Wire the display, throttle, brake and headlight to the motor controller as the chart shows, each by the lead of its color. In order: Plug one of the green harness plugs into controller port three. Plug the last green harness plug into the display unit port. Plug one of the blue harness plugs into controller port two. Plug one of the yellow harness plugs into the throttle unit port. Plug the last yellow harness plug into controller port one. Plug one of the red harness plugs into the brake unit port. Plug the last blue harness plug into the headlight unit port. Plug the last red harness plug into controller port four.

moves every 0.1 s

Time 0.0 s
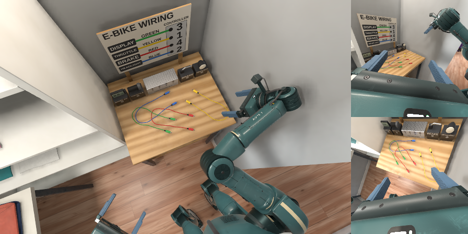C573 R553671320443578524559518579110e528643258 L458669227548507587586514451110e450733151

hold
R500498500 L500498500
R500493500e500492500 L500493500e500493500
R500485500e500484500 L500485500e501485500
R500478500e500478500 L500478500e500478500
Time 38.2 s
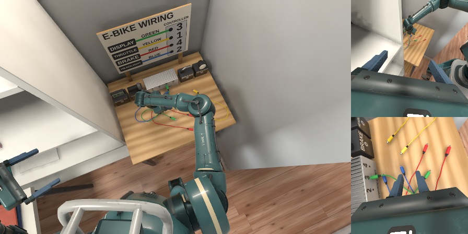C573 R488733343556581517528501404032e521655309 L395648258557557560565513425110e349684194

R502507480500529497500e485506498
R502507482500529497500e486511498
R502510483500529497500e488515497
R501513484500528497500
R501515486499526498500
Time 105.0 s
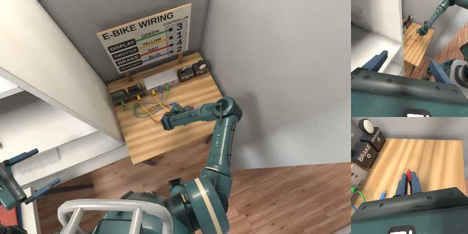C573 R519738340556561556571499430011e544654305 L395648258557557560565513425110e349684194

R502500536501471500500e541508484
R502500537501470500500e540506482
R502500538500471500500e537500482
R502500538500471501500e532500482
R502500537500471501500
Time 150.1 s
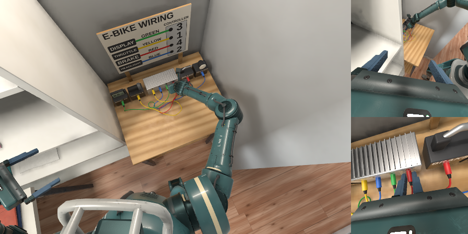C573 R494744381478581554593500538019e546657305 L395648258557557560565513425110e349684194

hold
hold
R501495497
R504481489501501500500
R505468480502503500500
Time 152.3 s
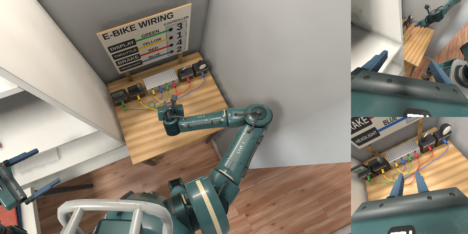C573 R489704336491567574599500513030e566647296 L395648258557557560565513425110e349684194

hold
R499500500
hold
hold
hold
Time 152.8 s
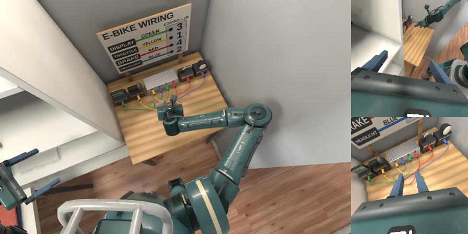C573 R489704336491567574599500513030e566647296 L395648258557557560565513425110e349684194

hold
hold
hold
hold
hold
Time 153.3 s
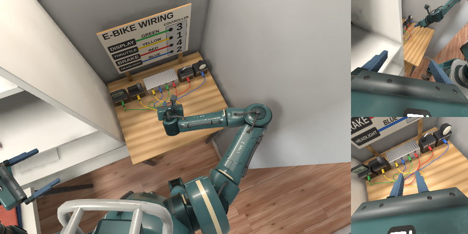C573 R489704336491567574599500513030e566647296 L395648258557557560565513425110e349684194

done
